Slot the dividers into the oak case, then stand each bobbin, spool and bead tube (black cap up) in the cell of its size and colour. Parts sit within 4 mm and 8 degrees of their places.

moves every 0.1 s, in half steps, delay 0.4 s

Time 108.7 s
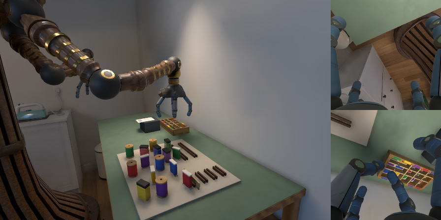C514 R510567488498599511498489599014t500483679i584500679m500517679r416500679e444513403 L362541567500600500571500429195t500610679i610500679m500390679r390500679e358501468

R504498395498534504500
R505498397498534504500e472502464
R504498395496534505500e474498464
R504496395496536505500e477498467
R504498395498536504500e476498470
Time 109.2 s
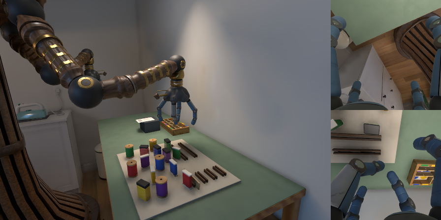C514 R512567459497599510532491594014t500483679i584500679m500517679r416500679e433517390 L362540567500600500571500429195t500610679i610500679m500390679r390500679e358501468

R506498394498534504500
R504498395498534504500
R504496395498534504500
R504498395498534504500
R504504395495534503500
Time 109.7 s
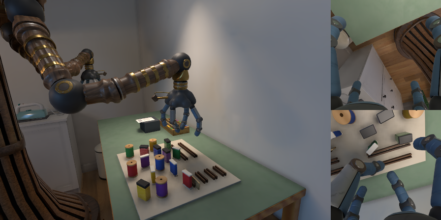C514 R515567427496599510565495576014t500483679i584500679m500517679r416500679e422518378 L363540567500600500571500429195t500610679i610500679m500390679r390500679e358501468

R504512402495534503500e493488478
R502532425497526502500e493494485
R500552452498516501500e493504500
R499554479
R497540495
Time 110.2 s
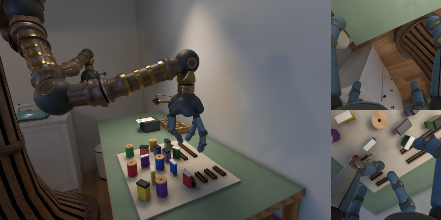C514 R517568398495599510586499551014t500483679i584500679m500517679r416500679e418516372 L362540567500600500571500429195t500610679i610500679m500390679r390500679e358501468

R497518502
R497502502
hold
hold
Ri486500500r490500500
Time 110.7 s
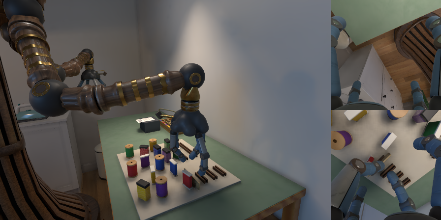C514 R517580388495599510591500542014t500483679i584500679m500517679r416500679e417518373 L363541567500600500571500429195t500610679i610500679m500390679r390500679e358501468

Ri484500500r483500497
Ri484500500r483500497
Ri485500500r484500496
Ri487500500r484500495
R497498499i488500500r484500494
